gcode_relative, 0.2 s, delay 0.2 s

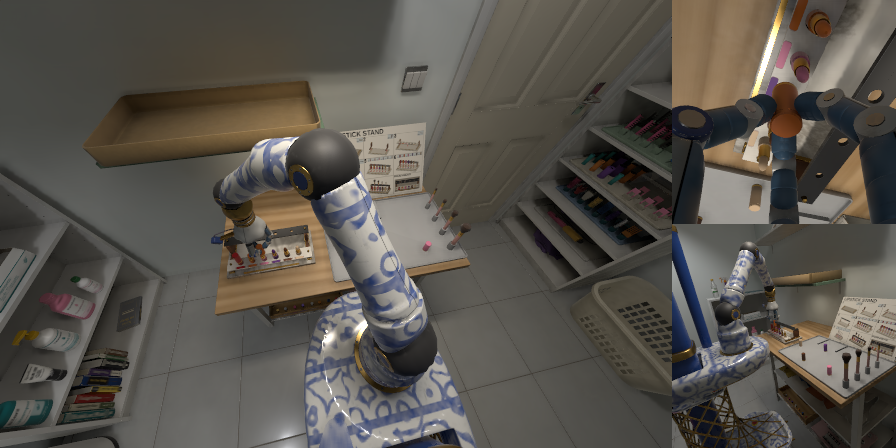R 428 307 138, 0 0 -100, 98 -18 0, 14, tips 0 -14 146, 14 8 146, -13 7 146. Base. Head -11 54. Camera 12 137 771, 58 -12 -80, -20 -98 0

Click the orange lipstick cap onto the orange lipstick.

G91 G1 X3.9 Y12.1 Z-5.0 A0.0 B0.3 C0.0 S0.3
